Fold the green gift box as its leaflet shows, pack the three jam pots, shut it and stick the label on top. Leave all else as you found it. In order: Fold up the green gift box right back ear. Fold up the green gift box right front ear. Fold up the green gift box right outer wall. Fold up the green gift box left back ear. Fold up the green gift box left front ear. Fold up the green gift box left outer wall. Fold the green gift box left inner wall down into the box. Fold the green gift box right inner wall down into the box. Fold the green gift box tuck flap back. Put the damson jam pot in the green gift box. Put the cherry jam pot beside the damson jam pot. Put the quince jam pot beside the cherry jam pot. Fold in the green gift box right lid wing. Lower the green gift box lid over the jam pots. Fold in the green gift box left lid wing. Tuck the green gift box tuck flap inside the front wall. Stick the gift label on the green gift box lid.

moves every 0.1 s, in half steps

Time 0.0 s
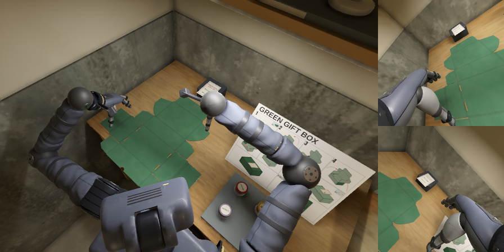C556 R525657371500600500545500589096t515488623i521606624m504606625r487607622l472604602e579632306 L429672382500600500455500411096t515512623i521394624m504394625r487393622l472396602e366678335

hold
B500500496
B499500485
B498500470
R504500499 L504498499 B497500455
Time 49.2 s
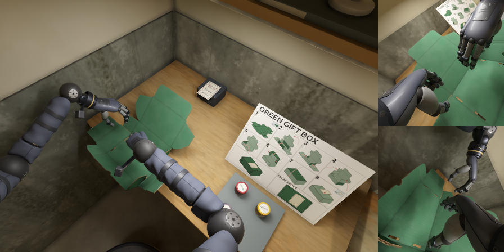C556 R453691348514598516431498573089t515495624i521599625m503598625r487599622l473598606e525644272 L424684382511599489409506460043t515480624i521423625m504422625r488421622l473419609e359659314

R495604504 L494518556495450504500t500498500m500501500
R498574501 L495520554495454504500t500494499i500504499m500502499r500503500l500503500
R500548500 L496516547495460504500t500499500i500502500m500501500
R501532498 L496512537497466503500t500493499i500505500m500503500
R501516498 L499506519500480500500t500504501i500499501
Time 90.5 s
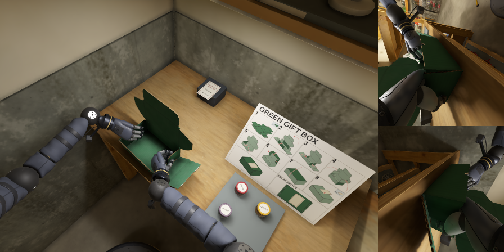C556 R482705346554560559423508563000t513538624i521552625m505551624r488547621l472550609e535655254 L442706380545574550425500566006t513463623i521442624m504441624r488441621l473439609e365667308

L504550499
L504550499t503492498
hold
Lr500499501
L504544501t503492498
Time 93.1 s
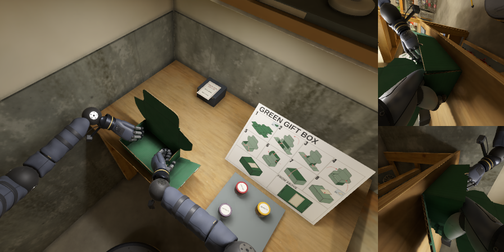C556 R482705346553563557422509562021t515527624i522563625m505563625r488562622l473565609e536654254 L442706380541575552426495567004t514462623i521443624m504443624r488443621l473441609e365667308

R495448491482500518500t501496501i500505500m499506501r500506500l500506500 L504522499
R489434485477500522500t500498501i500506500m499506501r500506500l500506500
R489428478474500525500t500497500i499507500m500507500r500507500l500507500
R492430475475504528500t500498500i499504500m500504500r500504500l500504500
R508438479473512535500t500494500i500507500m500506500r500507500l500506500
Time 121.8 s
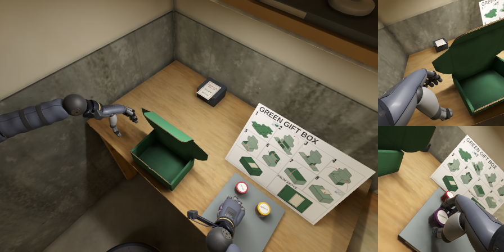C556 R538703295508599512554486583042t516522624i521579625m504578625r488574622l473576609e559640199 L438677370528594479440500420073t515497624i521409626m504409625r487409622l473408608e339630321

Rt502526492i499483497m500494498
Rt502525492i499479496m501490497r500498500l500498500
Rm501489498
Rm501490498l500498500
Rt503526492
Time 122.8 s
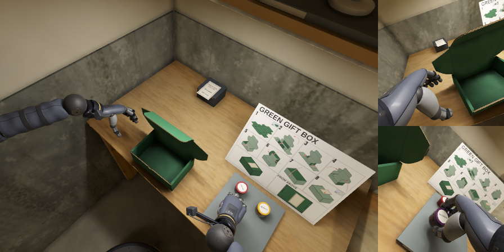C556 R536692296508599512554485583041t515523624i521579625m504577625r488572622l473575609e561636200 L438677370528594479440500420073t515497624i521409626m504409625r487409622l473408608e339630321

R450448536500492500500
R421454562500488500500
R395460582499486498500e468558623
R382470592498484499500e453554642
R380482593500484500500e441546637
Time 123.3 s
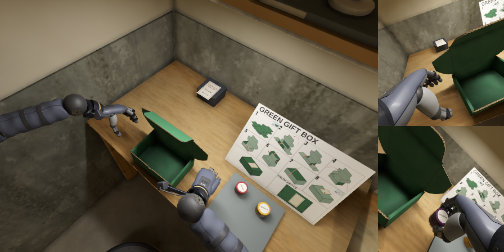C556 R511681316507599512543486589041t516523624i521579625m504577625r488572622l473575609e554648225 L438677370528594479440500420073t515497624i521409626m504409625r487409622l473408608e339630321

R385492589500486500500e433536625
R386498591500486500500e421528618
R383500598502486501500e411516613
R384502600502488501500e409506605
R389502594500488500500e407498593
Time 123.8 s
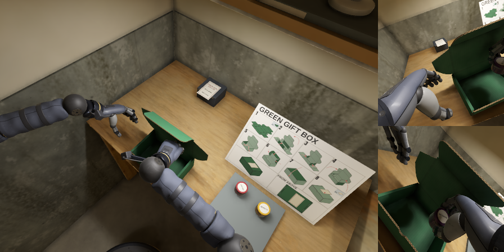C556 R479681342505599513532486594041t516523624i521579625m504577625r488572622l473574609e532654258 L438677370528594479440500420073t515497624i521409626m504409625r487409622l473408608e339630321

R404504582502490499500e416494574
R426506564502492501500e430492553
R454522541e452500527
R475542522
R487570512
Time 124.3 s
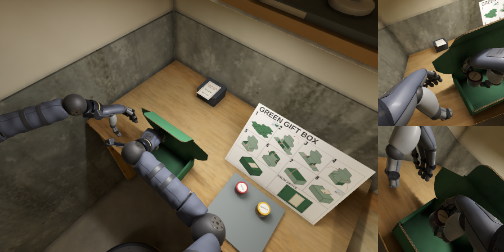C556 R464688355504599513527486595041t516523624i521579625m504577625r488572622l473574609e515653271 L437677370528594479440500420073t515497624i521409626m504409625r487409622l473408608e339630321

R492584509
R497574503
R500552500
R501536498e498508494
R501528498t501521495i500486498m500494499
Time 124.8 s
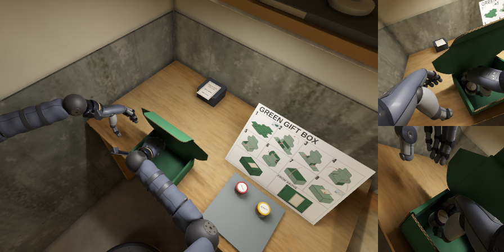C556 R463704356504599513527486595041t516523624i521579625m504577625r488572622l473574609e511659268 L438677370528594479440500420073t515497624i521409626m504409625r487409622l473408608e339630321

R502514499t500507499i500495500m500498500
Rt500499500i500501500m500501500r500501500l500501500
Rt500498500i500502500m500502500r500503500l500503500
Rt500497500i500503500m500503500r500504500l500504500
Rt500496500i500504500m500504500r500505500l500505500
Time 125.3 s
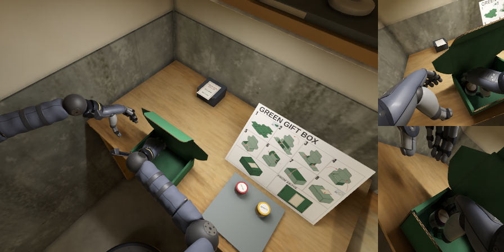C556 R463706356504599514527486595047t515519624i521582626m503581625r488576622l473578609e511660267 L438677370528594479440500420073t515497624i521409626m504409625r487409622l473408608e339630321

Rt500492500i500505500m500505500r500508500l500507500
Ri500501500m500502500r500506500
Ri500497500m501499500
hold
hold
hold
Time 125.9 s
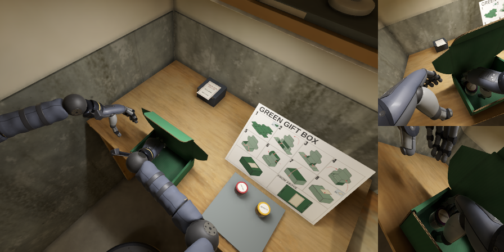C556 R463706356504599514527486595055t515512624i521582626m504582625r488582622l473584609e511660267 L438677370528594479440500420073t515497624i521409626m504409625r487409622l473408608e339630321

R500474500t500498500i500501500m500501500r500502500l500502500
R500444500t500496500i500503500m500503500r500504500l500503500
R503410497r500503500l500503500
R509394489i500503500r500502500l500502500e525462520
R525416478500504500500m500501500
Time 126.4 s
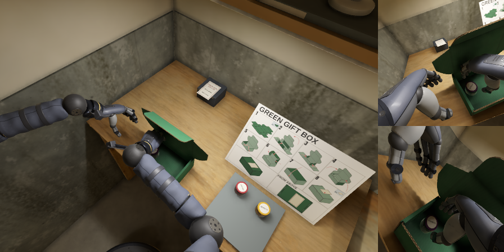C556 R464688355504599514527486595062t515509624i521585626m504585625r488586622l473588609e515654270 L437677370528594479440500420073t515497624i521409626m504409625r487409622l473408608e339630321

R541456464500510500500t500499500
R565478445500518500500
R584486426500526500500m500501500r500501500
R600490411498532501500e569508437
R611492404498532499500t500499500l500501500e574504427
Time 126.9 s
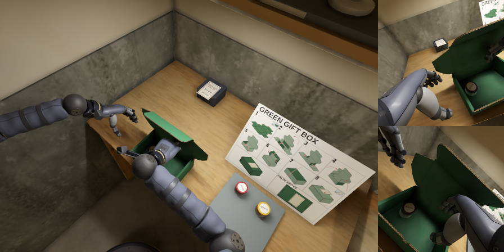C556 R483680338506599513545485588063t515508624i521586626m504586625r488587622l473588609e530655259 L438677370528594479440500420073t515497624i521409626m504409625r487409622l473408608e339630321

R613494405499528498500e575500417
R611498410498524501500e575494408
R608500428498514501500e572482405
R607502447e567470404
R615504473e561460411
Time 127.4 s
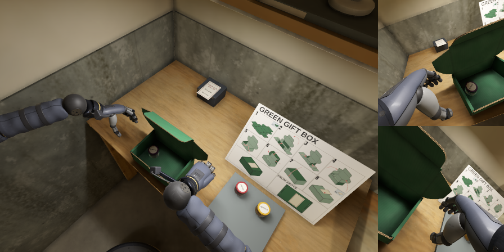C556 R513679317509599512559486579064t515507624i521586626m504586625r488587622l473589609e549652234 L438677370528594479440500420073t515497624i521409626m504409625r487409622l473408608e339630321

R625508493500498500500t500499500i500502500m500501500r500501500l500501500e550456418
R630516502500496500500e540456425
R631522504t500498500i500502500m500502500r500502500l500502499e531460436
R621526505e520470454
R602526507e512480469
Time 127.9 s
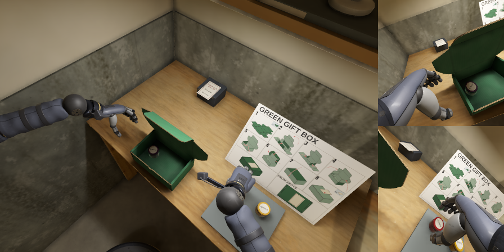C556 R548684316508599511558486581068t515506624i521588626m504588625r488589622l473588609e560641215 L438677370528594479440500420073t515497624i521409626m504409625r487409622l473408608e339631321

R560516505
R520504502l499503499
hold
hold
hold
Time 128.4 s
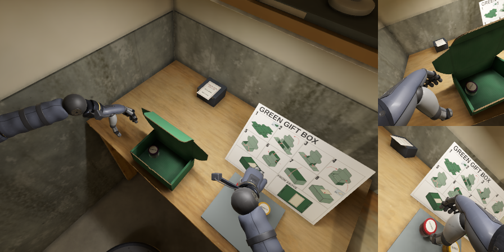C556 R555686317508599511558486581068t515505624i521588626m504588625r488589622l473588609e560640213 L437677370528594479440500420073t515497624i521409626m504409625r487409622l473408608e339631321

hold
R500502500
R498502501
hold
hold
hold
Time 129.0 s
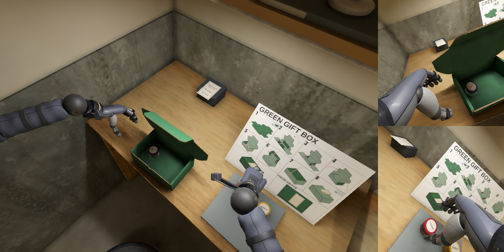C556 R555686317508599511558486580068t515505624i521588626m504588625r488589622l473588609e560640214 L438677370528594479440500420073t515497624i521409626m504409625r487409622l473408608e339631321

R498530499t500501500l499502499
R498558499t500502500i500498500m500498500r500498500l499500500
R498562501t500506500
R499550502t500504500m500497500r500497500l499501499
R500540500t500506500i500498500r500497500l499500499
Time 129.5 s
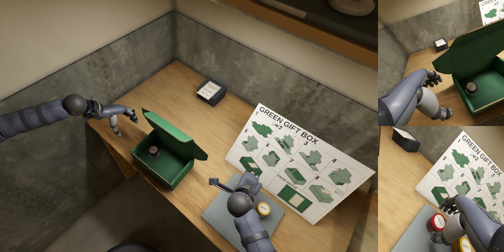C556 R555697317508599511558486581063t515509624i521586626m504586625r488587622l473586610e558645214 L438677370528594479440500420073t515497624i521409626m504409625r487409622l473408608e339631321

R499530498t501513500i499493500m500496500r500494500l499497499
R500516500t500506500i500494500m500493500r500493500l499499499
R500506500t500510500i500488500m500488500r500488500l500495498
Rt499497500i500489500m500488500r500489500l500491499
Rt500505499i500498499m500500499r500497500l500495500
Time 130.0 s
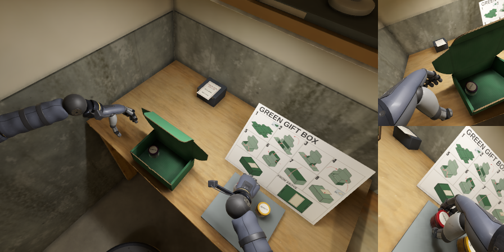C556 R555703317508599512558486581043t515518625i521575626m504576626r488573622l473578609e557647214 L438677370528594479440500420073t515497624i521409626m504409625r487409622l473408608e339631321

Rt501518496i500496499m500499499
Rt503531492i499492498m500498499
Ri499488497m500493498
Rt502526492i499483496m500488497r500497500l500497500
Ri500481496m500486497
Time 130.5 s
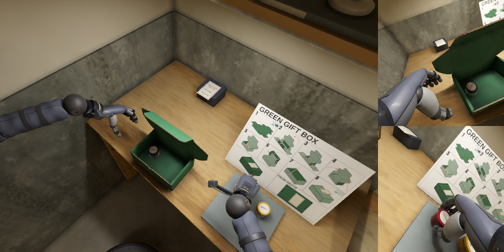C556 R555703317508599511558486581040t516523624i521577625m504579625r488574622l473576609e557647214 L438677370528594479440500420073t515497624i521409626m504409625r487409622l473408608e339631321

Rm501487498
Rt501526492i499483497r500495499
hold
Rt500520495i499488498m500491498r500497499
Rt499519495i499489498r500499500
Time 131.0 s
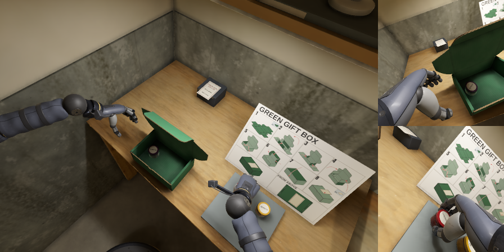C556 R555703317508599511558486581040t516522624i521576625m504578625r487571622l473574609e557647214 L438677370528594479440500420073t515497624i521409626m504409625r487409622l473408608e339631321

R500486500m501491498
R500460500
R496440501500498500500
R489434499500496500500e515470500
R457436496500492500500t500522494i499487498
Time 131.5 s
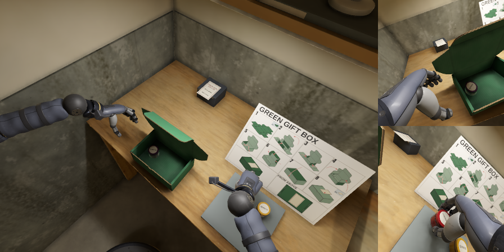C556 R554694317508599511557486581040t515522624i521575625m504578625r487571622l473574609e559642214 L438677370528594479440500420073t515497624i521409626m504409625r487409622l473408608e339631321

R408442492500484500500t501525493i499486497m500490497
R374454492500484500500t501528491i499484497m501489497
R366470493500490500500
R366484499500494500500m501489497e469538564
R370492506e457542580
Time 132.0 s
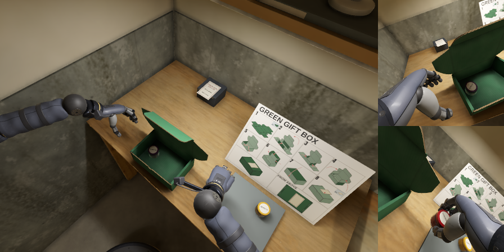C556 R522681316507599513548485587040t515522624i521575625m504578625r487571622l473574609e555647223 L438677370528594479440500420073t515497624i521409626m504409625r487409622l473408608e339630321

R378494526e445544594
R387498553498496501500e432540606
R390500579498492501500e421528612
R387504597500488500500e415514612
R393504595500488500500e417502598
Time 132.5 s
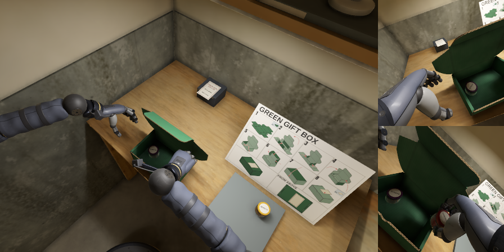C556 R491681332506599512543486589040t515522624i521575625m504578625r487571622l473574609e536656252 L438677370528594479440500420073t515497624i521409626m504409625r487409622l473408608e339630321

R410504582500488500500
R434516560502490499500
R462534533
R482558516
R492580509501500502500
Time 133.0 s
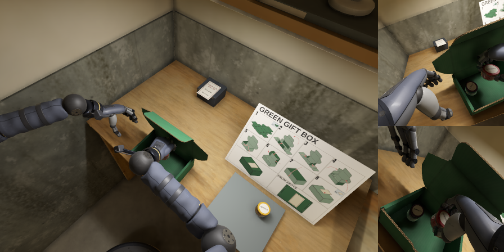C556 R474689347506599513537486592040t515522624i521575625m504578625r487571622l473574609e522658263 L437677370528594479440500420073t515497624i521409626m504409625r487409622l473408608e339630321

R495580506e489522485
R498560501e497514489
R502540499
R502530499
R502520499t500514497i500492499m500494499
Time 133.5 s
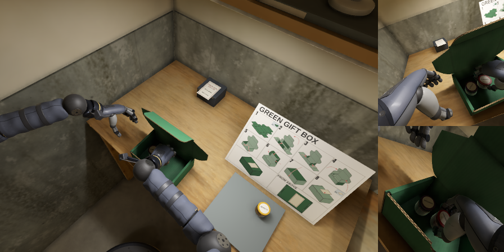C556 R474704348506599513537486592040t515522624i521575625m504578625r487571622l473574609e519662260 L438677370528594479440500420073t515497624i521409626m504409625r487409622l473408608e339630321

R499510498t501500500i500499500m500499500r500499500
Rt500499500i500501500m500501500r500502500l500502500
Rt500498500i500503500m500503500r500503500l500503500
Rt500497500i500504500m500504500r500505500l500505500
Rt500490500i500506500m500506500r500510500l500507500
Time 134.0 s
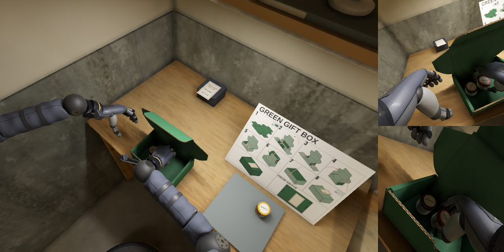C556 R474706347506599513537486592046t516519624i521579626m504582625r487574622l473577610e519663260 L438677370528594479440500420073t515497624i521409626m504409625r487409622l473408608e339630321

Rt500492500m500504500l500506500
Ri500501500m501500500l500505500
Rm500497500
Rm500497500
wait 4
R502498499
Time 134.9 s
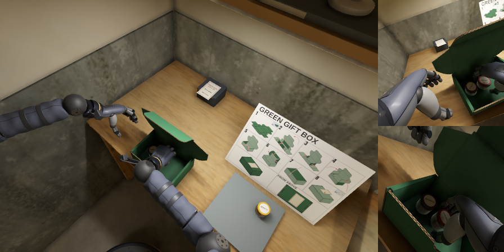C556 R474706347506599513537486592056t516511624i521582626m504582625r487583622l473584610e519663260 L438677370528594479440500420073t515497624i521409626m504409625r487409622l473408608e339630321

hold
hold
hold
R500472500t499499500i500501500m500501500r500501500l500501500
R500440500t499497500i500503500m500503500r500503500l500503500
R505408494l500503500e518470518
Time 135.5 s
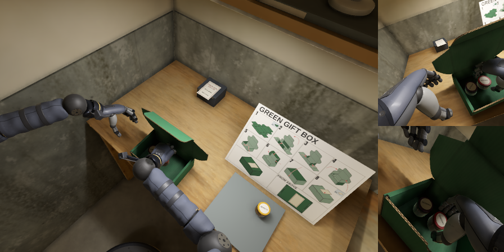C556 R474699348506599513537486592058t515510624i521583626m504583625r487584622l472586610e520661261 L438677370528594479440500420073t515497624i521409626m504409625r487409622l473408608e339630321

R513392488t500497500i500503500m500503500l500502500e527462519
R531416472500508500500e532474501
R554456450500516500500r501501500e539492476
R580478428500526500500e552504451
R602486408500534500500r500501500l500501500e563506433
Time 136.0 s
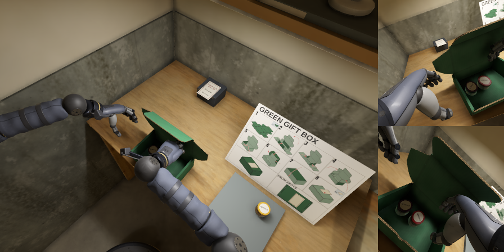C556 R486681337507599513547485587064t515508624i522586626m504586625r488586622l472588610e531656257 L437677370528594479440500420073t515497624i521409626m504409625r487409622l473408608e339630321

R612492401498534501500e569502416
R615494404498526501500t500499500i499501500m500501500r500501500e572492405
R615500417498516499500e574480394
R618506429499510498500i500501500r500501500l500501499e572468386
R626510441500506500500e568452381
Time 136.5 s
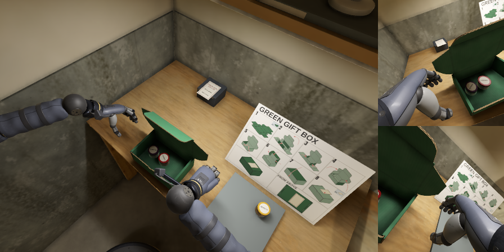C556 R517680313510599511564485575065t515507624i521587626m504587625r488587622l473588610e550652230 L438677370528594479440500420073t515497624i521409626m504409625r487409622l473408608e339630321

R635514451t500499500i500501500m500501500r500501500l500502499e560438379
R640516459500502500500e545432388
R640518466t500499500m500501500r500501500l499504499e532432405
R633518470500502500500e521438425
R624516475t500499500i500501500m500501500r500501500l499504499e514446442
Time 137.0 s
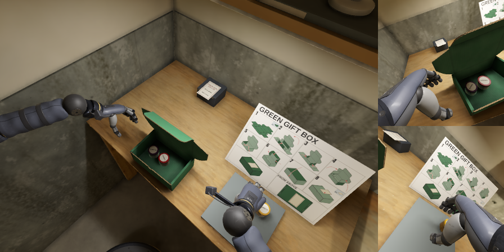C556 R555684302509599510566486574067t515506624i521588626m504588625r488588622l473589609e562635202 L438677370528594479440500420073t515497624i521409626m504409625r487409622l473408608e339631321

R608512478500502500500e508458458
R588510480e504470472
R551506489501502498500e502484485
hold
hold
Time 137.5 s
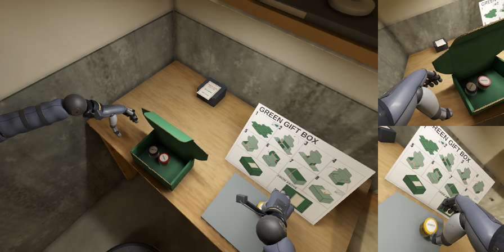C556 R574687297510599511567485573068t515506624i521588626m504588625r488589622l472591609e563628195 L438677370528594479440500420073t515497624i521409626m504409625r487409622l473408608e339630321

hold
hold
hold
hold
hold
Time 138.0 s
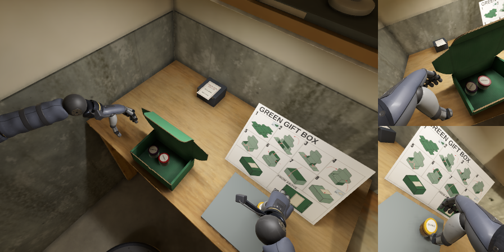C556 R573687297510599511567485573068t515506624i521588626m504588625r488589622l472591609e563628195 L438677370528594479440500420073t515497624i521409626m504409625r487409622l473408608e339630321

R498500501
hold
hold
hold
R500530500i500499500m500499500r500499500l500499500
R500558500t500502500i500497500m500498500r500498500l500498501
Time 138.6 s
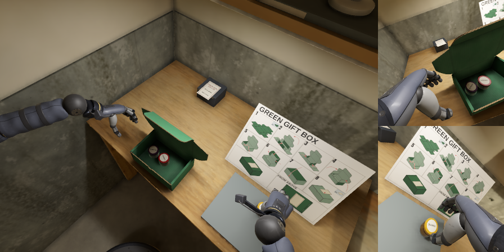C556 R573689298510599511567485573068t515506624i521588626m504588625r488589622l473590609e563629195 L438677370528594479440500420073t515497624i521409626m504409625r487409622l473408608e339630321

R500562500t500506500i500499500m500499500
R502550499t500504500i500499500m500497500r500498500l500497500
R502540499t500505500i500498500m500498500r500497500
R500530500t501512500i500493500m500496500r500494500l500495500
R498516501t500507500i500494500m500493500r500494500l500494500
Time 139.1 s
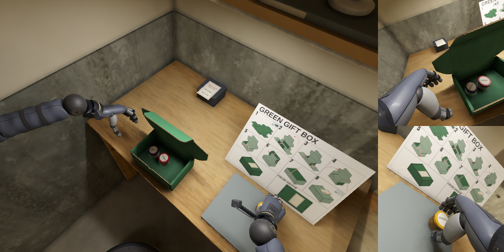C556 R573702298510599511567485573056t515514624i521584626m504585625r488584622l473585609e561635197 L438677370528594479440500420073t515497624i521409626m504409625r487409622l473408608e339630321

R500504500t500510500i500489500m500488500r500488500l500488500
Rt500496500i500488500m500488500r500488500l500489500
Rt500504499i500498499m500500499r500496500l500498500
Rt501518497i500497499m500500499
Rt502531492i500493498m501499498
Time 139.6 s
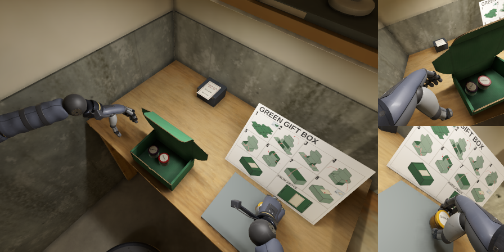C556 R573703298510599511567485573043t515519624i521576625m504578625r488574622l473576609e561636197 L438677370528594479440500420073t515497624i521409626m504409625r487409622l473408608e339630321

Ri500488497m501493498
Rt502526492i499482496m501487497r500498500l500498500
Rt502524493m500485497r500497500l500497500
hold
Rt502526492m501487497
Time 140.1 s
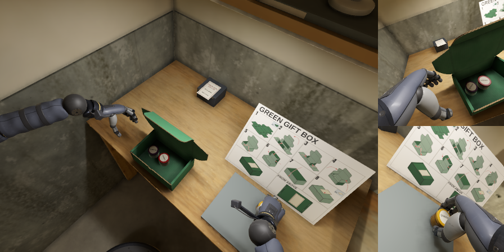C556 R573703298510599511567485573040t516523624i521577625m503579625r488572622l473574609e561636197 L438677370528594479440500420073t515497624i521409626m504409625r487409622l473408608e339630321

hold
R500494500
R500472500
R498448501
R496440499
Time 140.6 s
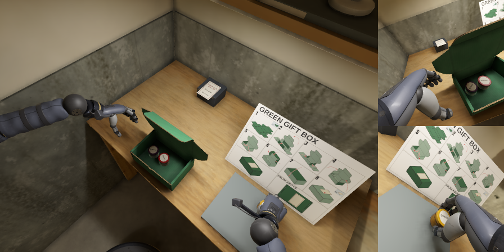C556 R573697298510599511567485573041t516523624i521577625m504579625r488572622l473574609e562633196 L438677370528594479440500420073t515497624i521409626m504409625r487409622l473408608e339630321

R490448501
R470458505498498501500
R442468509
R411474517500498500500e498520528
R387474522500496500500e494534544
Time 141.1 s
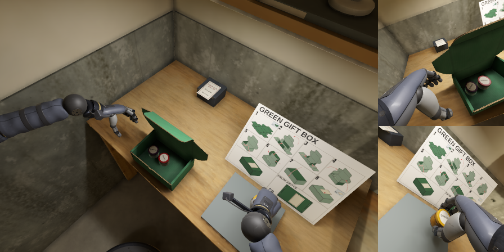C556 R561686300510599510566486574040t516523624i521577625m504579625r488572622l473574609e562633199 L438677370528594479440500420073t515497624i521409626m504409625r487409622l473408608e339631321

R367478530500494500500e486554563
R356482535500494500500t500526492e474568585
R354484542500494500500e461572604
R356486548498492501500e449568616
R366490555498492501500e440558619
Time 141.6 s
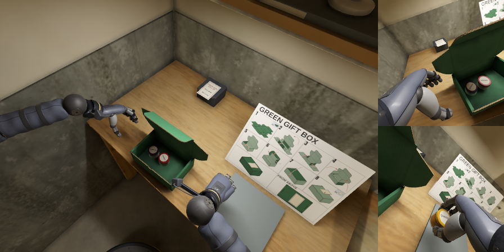C556 R523681310509599511561486578041t515522624i521577625m504579625r488572622l473574609e554650223 L438677370528594479440500420073t515497624i521409626m504409625r487409622l473408608e339630321

R377494562500492500500e432544615
R387500576500488500500e429530609
R396502586501484502500e428516601
R410504584501484502500e434506585
R426512573500486500500e442502564
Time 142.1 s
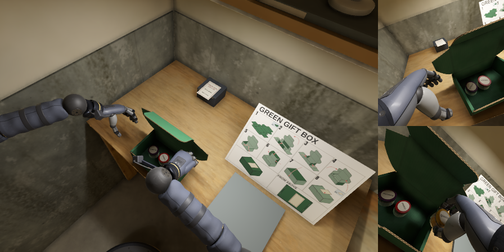C556 R493681332508599512552486584041t515522624i521577625m504579625r488572622l473574609e535657252 L438677370528594479440500420073t515497624i521409626m504409625r487409622l473408608e339631321

R451532546e460508533
R477554522
R492574509
R497580503
R498566501
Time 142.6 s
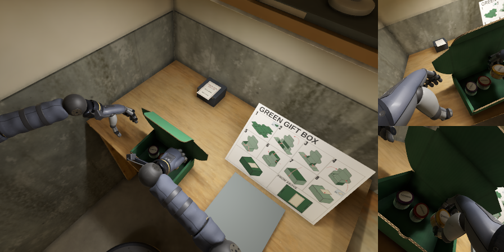C556 R485697339508599512549486586041t515522624i521577625m504579625r488572622l473574609e527662255 L438677370528594479440500420073t515497624i521409626m504409625r487409622l473408608e339630321

R498546501
R500530500
R499524498t501520495i500488498m500491498e503502495
R501514498t500507499i500496500m500497500
Rt500499500i500501500m500501500r500501500l500501500
